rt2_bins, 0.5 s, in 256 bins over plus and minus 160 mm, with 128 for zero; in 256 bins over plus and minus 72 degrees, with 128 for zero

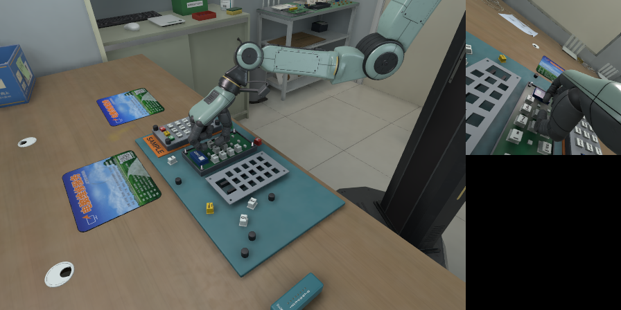R 671 58 41, 5 7 -100, 90 42 7, 10, tips 22 36 129, 24 77 131, 8 52 86, -13 49 75. Base. Camera 656 705 522, -6 -78 -62, -100 9 -2

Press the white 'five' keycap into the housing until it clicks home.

0 129 129 118 126 126 128 232 128 128 128 128 128 128 128 128 129 128 128 129 128 128 128
